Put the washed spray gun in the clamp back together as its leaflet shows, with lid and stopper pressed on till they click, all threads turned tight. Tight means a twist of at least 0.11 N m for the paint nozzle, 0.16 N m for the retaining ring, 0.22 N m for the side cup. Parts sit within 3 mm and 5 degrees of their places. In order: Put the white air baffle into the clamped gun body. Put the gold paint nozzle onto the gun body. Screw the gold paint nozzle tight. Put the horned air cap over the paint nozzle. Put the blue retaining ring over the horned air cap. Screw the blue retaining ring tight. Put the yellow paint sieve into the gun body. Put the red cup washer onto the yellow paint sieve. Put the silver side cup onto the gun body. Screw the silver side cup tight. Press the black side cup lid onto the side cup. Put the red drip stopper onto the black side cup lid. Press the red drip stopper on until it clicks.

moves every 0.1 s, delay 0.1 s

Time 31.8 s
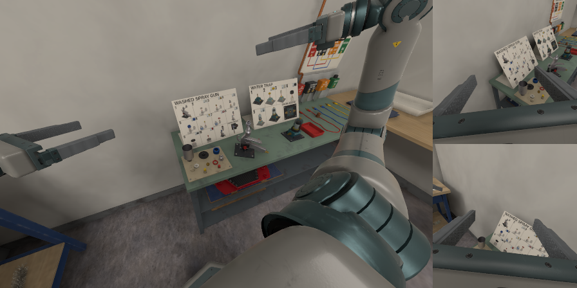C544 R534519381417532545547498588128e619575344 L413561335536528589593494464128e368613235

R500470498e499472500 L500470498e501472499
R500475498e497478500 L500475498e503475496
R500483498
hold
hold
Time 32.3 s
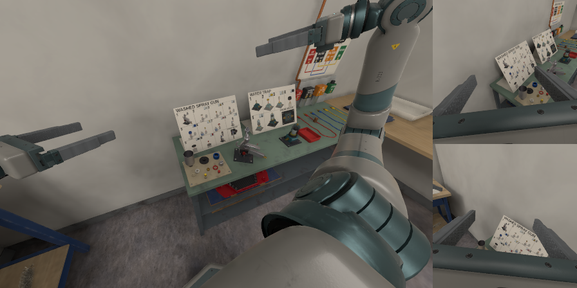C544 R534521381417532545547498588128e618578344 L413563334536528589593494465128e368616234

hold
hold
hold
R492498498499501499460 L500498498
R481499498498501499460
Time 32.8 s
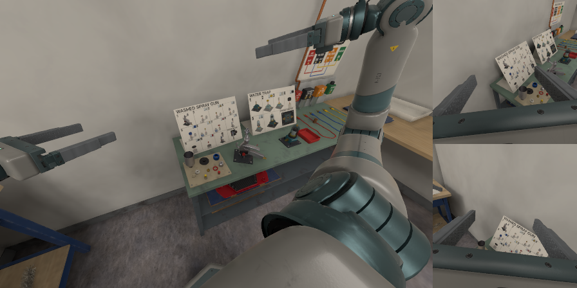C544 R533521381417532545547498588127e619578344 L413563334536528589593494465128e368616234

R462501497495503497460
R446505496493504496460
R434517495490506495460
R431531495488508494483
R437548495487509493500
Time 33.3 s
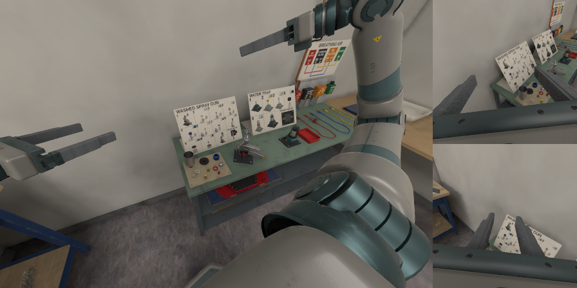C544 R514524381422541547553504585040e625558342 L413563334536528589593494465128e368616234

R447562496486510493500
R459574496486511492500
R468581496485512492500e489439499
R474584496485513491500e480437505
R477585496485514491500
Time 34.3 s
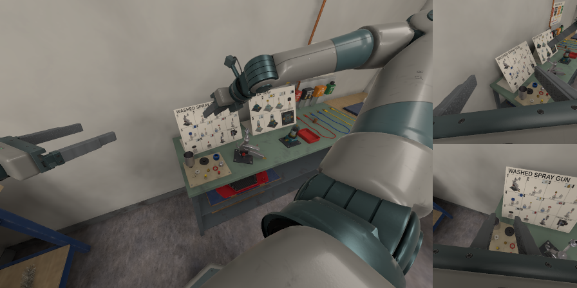C544 R491580381451572549580516558040e609512346 L413563334535528589593494465128e369616234

R478585495490518491500
R478584495491518491500
R478584495492518492500
R478583496493518492500
R478583496494517492500e404538533
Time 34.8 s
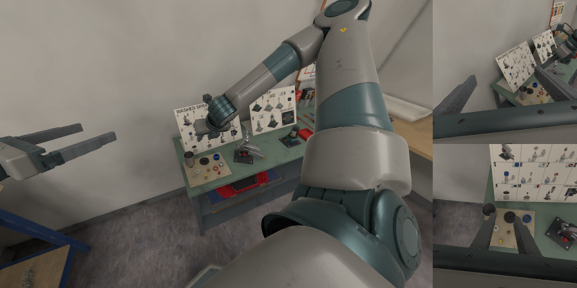C544 R482616380475584548594510532040e566511367 L413563334535528589593494465128e369616234

R478582496495516492500e408544526
R481574496496514493500e414536516
R486552496497510496500e438525508
R493528497e463512502
hold
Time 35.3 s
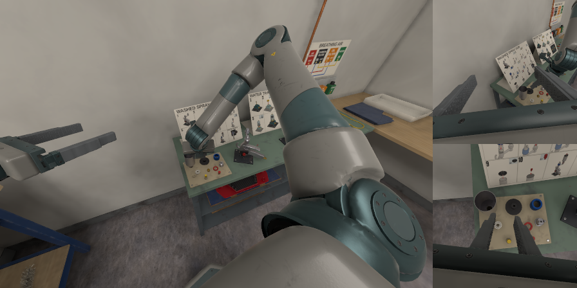C544 R476641379490588546599503515040e538522373 L414563334536528589593494465128e369616234

hold
R501500499
hold
hold
R501499500
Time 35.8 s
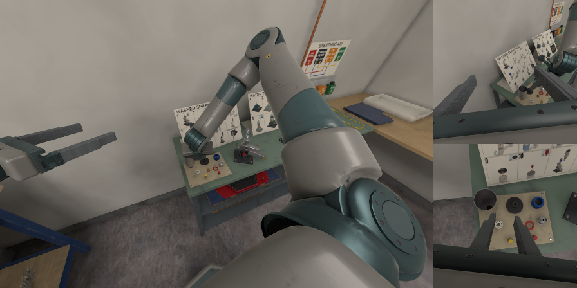C544 R475642379490588546599503515040e536523373 L413563334536528589593494465128e369616234

R504497502501500500500
R507494506502501500500
R511491511503502500500
R515487515503503499500
R520483520504504499500e515488496
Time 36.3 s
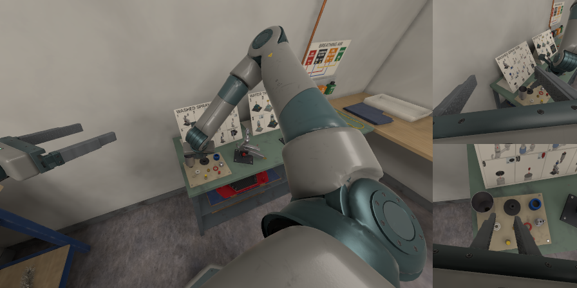C544 R477641381491588548599503514040e538522373 L413563334536528589593494464128e369616234

R524480523505505499500e521485496
R529477526506506499500e525484495
R534474529506506499500e530483493
R539472531506507499500e534482492
R544469532507508499500e539481490
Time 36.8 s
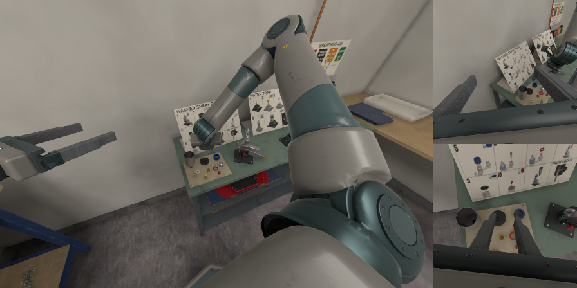C544 R489632392496584554600501506040e550515371 L413563334536528589593494464128e369616234

R548468531507509499500e542483489
R552467530507510500500e545483486
R554467528507511500500e548486485
R557468525506511500500e550487482
R559469522506511500500e553491481
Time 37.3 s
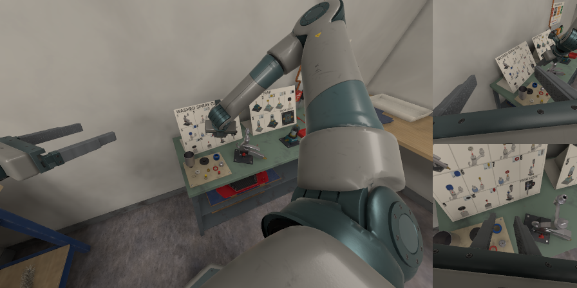C544 R508620404503579561600501494040e568509366 L413563334536528589593494464128e369616234

R561471519505512501500e554494479
R561474514504512502500e556498477
R560479510503512502500
R558483505502512503500
R555488501502511503500
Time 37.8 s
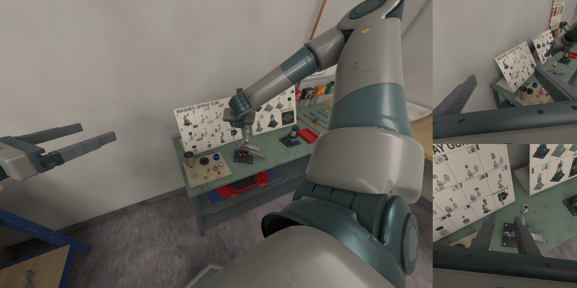C544 R530611410510576564598505479040e591508356 L413563334536528589593494464128e369616234

R551494496501511504500
R547500493499510504500
R542508489497508504500e548533478
R536515486495506504500e546541479
R528521483494505504500e542550482
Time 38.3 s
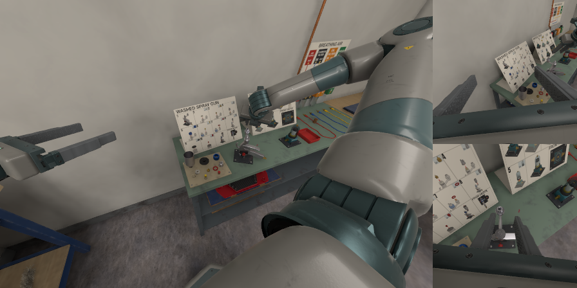C544 R548611408513578561594510468040e612519347 L413563334536528589593494464128e369616234

R518526482493503505500e536556485
R507529480492501505500e529560489
R497531479492498506500e522563491
R487532477491496506500e517565494
R478532477491494507500e510567498
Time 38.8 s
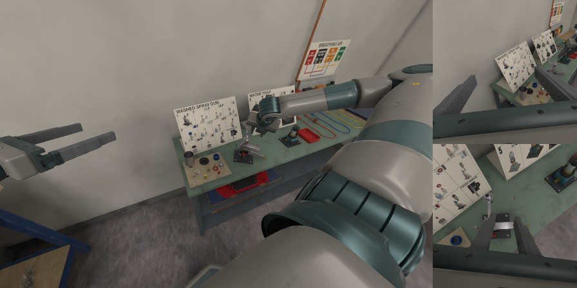C544 R551621402508584553593513465040e622536342 L413563334536528589593494464128e368616234

R469530477492492507500
R461527478492491507500e497568504
R460516483495489504500e491563507
R464501492498487501500
R470487500501485497500
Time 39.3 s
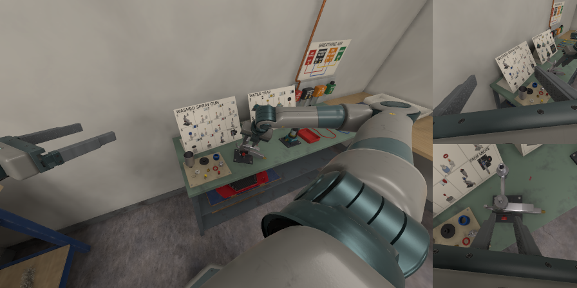C544 R539631394496589545595517474040e624559342 L413563334536528589593494465128e368616234

R475479505502484495500
R477476506503484494500
R479476506503485494500
R480476505503486494500
R481477504503486495500
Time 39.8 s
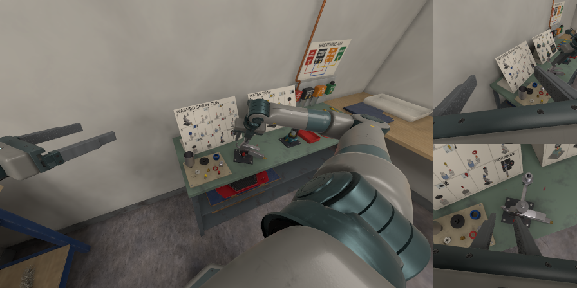C544 R529623397493588546599510496040e617575347 L413563334536528589593494465128e368616234

R481477503503487495500
R483478502503488495500
R484480501503489496500
R486482501503490496500
R488484500502491497500
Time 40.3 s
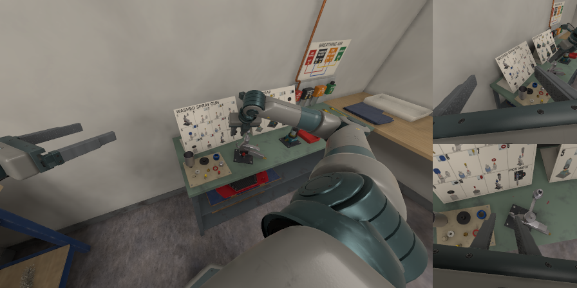C544 R523616398491587548599504512040e610579351 L413563334536528589593494465128e369616234

R490486500502493497500
R492488499501494498500
R494491499501496498500
R496493499
hold
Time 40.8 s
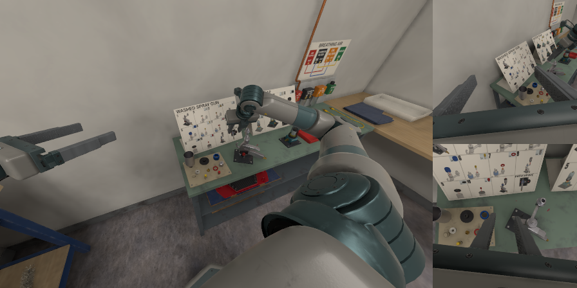C544 R520612398490587548598501520040e607580353 L413563334536528589593494465128e369616234

hold
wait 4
R500498497
hold
hold
R500498498
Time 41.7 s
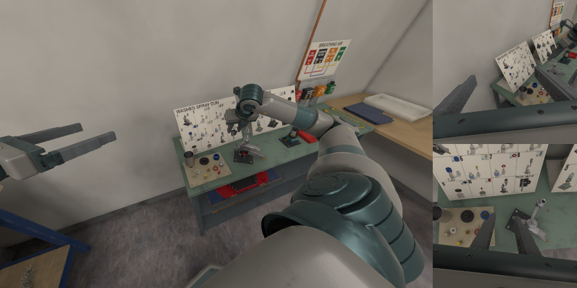C544 R520611398490587549598500520040e606580354 L413563334536528589593494464128e369616234

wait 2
R491498495
R480498491e477509513
R460501483500501500500e457508525
R444506477499503500500e442504533
R433519473499504500500e433501536
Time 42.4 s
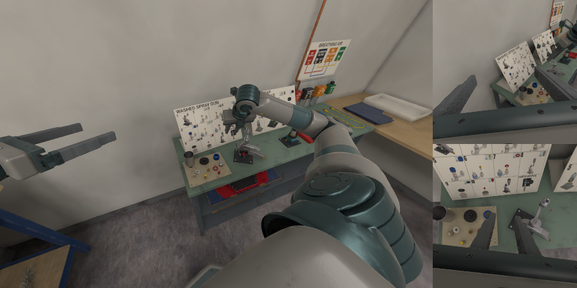C544 R515611396490587548598500520040e601582357 L413563334536528589593494465128e368616234

R431533472499504499500e432499533
R437549474499504499500e437505525
R443560475498505500500e441518515
R448568476498505500500e445525509
R451572478498505500500e447532503
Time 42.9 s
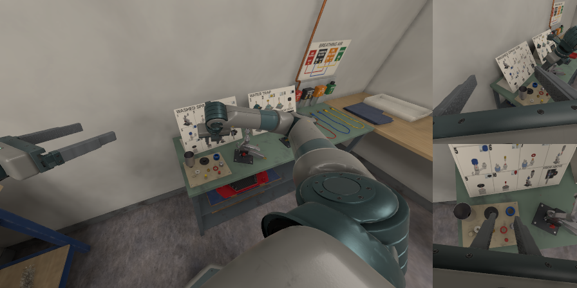C544 R491624387494588548599500514040e577584368 L413563334536528589593494465128e369616234

R454572479499504500500
R457570481499503500500
R468559485
R480545490
R491528494
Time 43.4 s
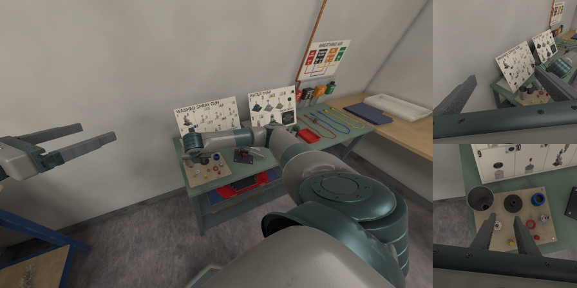C544 R473653379497589546600499508040e557600367 L413563334536528589593494465128e369616234

R498514497500500501500
hold
hold
hold
R500499499
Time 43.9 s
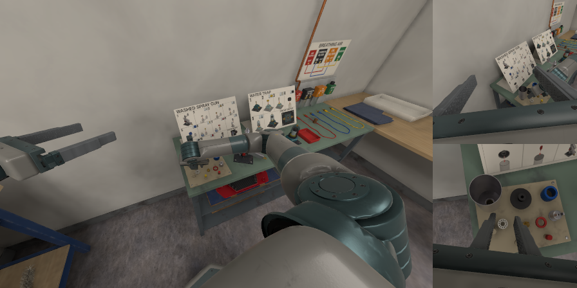C544 R472659379496589546600500508040e557602366 L413563334536528589593494464128e369616234

R500500499
R500504499
R500510499
R500518499
R499524499
R499525499
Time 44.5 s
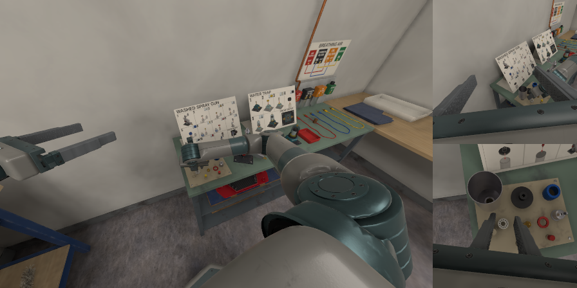C544 R471663378496589546600500508040e557604365 L413563334536528589593494465128e369616234

R499521499
R500513499
hold
R501502499
hold
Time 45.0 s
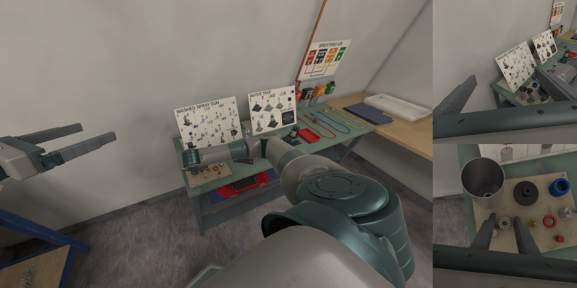C544 R471669378496589546600500508040e557606363 L413563334536528589593494464128e369616234

hold
hold
R500499499
R500499499500501500481
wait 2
R500499499500500500500
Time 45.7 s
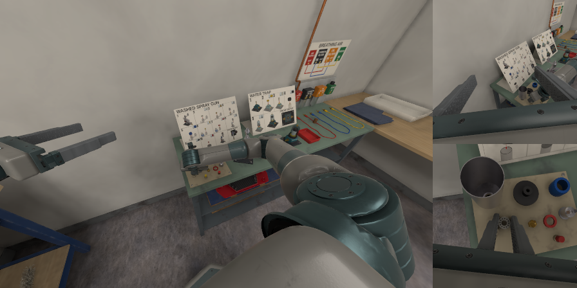C544 R471669378497589546600500508026e557606363 L413563334536528589593494464128e369616234

hold
R500499499500500500493
R500499499500500500504
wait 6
R501499500
hold
hold
R501490500
R504480501e502488506
R516463506500501500500
R530451511500503500500
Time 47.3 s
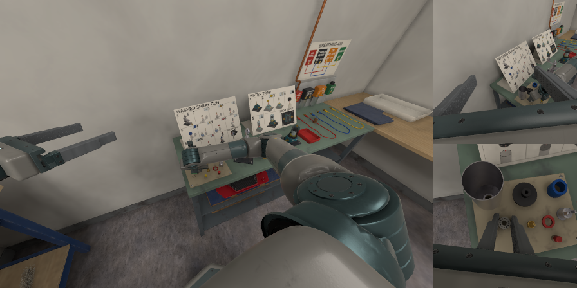C544 R472665379497589546600500508026e558604364 L413563334536528589593494464128e369616234

R544442517500504500500
R553437520500505500500
R557436522499506500500
R558435522499506500500
R559435522499507499500 L500499499
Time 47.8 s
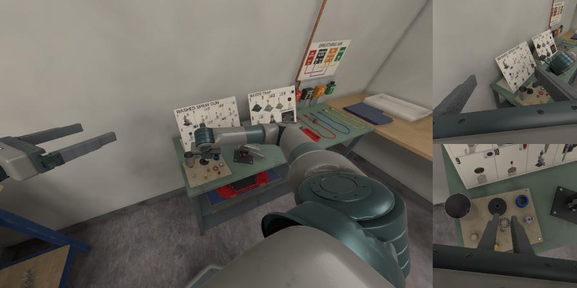C544 R490642387499589545600501502026e575589367 L413563334536528589593494464128e369616234

R559435523500507499500e550453496
R563440524500507499500e553454490
R567447525500507500500e557455483
R573459527500507500500e563460474
R577472529500506500500e565461467
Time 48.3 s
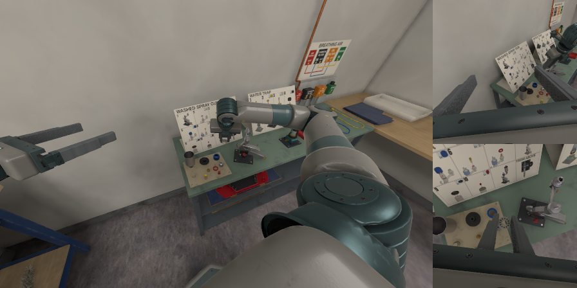C544 R514621396503589545600500493026e597572362 L413563334536528589593494464128e369616234

R579484530501506500500
R575495529501505500500
R557506521
R536514513
R517513505
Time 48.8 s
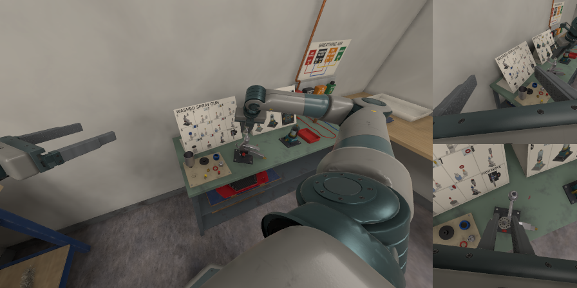C544 R539619407505589545599501487026e616560350 L413563334536528589593494464128e368616234

hold
R502503500
R501500499
hold
hold
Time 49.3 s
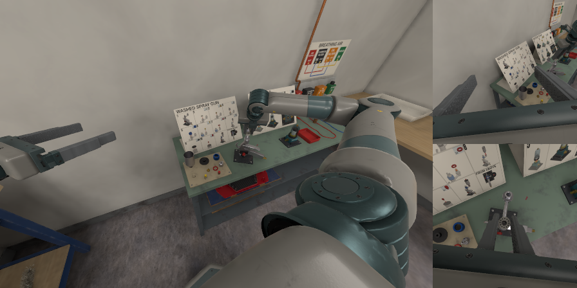C544 R541622407506589545599500487026e618560349 L413563334536528589593494465128e368616234

hold
R499500498
R499501497
R499502497
R500503497
R500504498
R500504498
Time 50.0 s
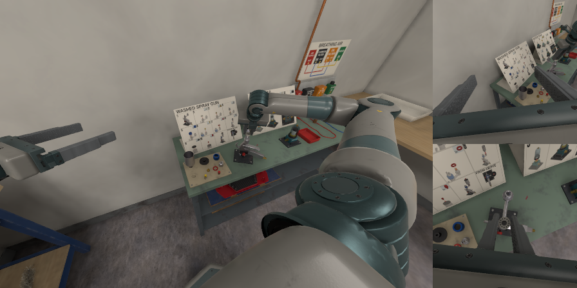C544 R541623407506589545599500487026e618560348 L413563334536528589593494464128e368616234

R500505499
R500505499
R500506499
R500506499
R500507499
